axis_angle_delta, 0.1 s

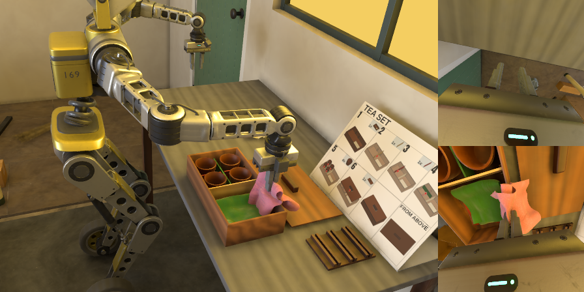R 419 -538 104, 0 0 -100, 100 4 0, 3. L 470 371 97, 0 0 -100, -100 -3 0, 32. Base. Camera -58 -1337 803, 31 79 -53, 94 -32 7

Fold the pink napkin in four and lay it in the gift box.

right position: -2.0 -0.1 -1.0; rotation: 0.74 0.67 0.03 0.1; gripper: 0.0
left position: 0.0 0.0 0.0
base: 0.0 0.0 0.0
